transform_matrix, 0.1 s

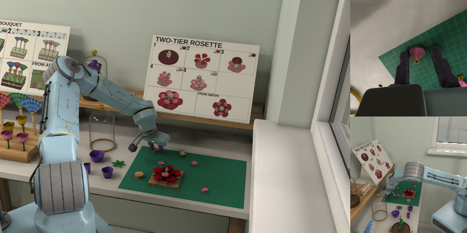R 582 302 16, 36 14 -92, 35 -94 0, 33. Camera -261 -729 775, 61 67 -42, 75 -66 5
matrix: 0.867 0.345 0.359 0.582 0.317 -0.939 0.136 0.302 0.384 -0.004 -0.923 0.016; gripper: 0.033

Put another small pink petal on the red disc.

matrix: 0.867 0.345 0.360 0.583 0.317 -0.939 0.136 0.301 0.385 -0.004 -0.923 0.016; gripper: 0.019
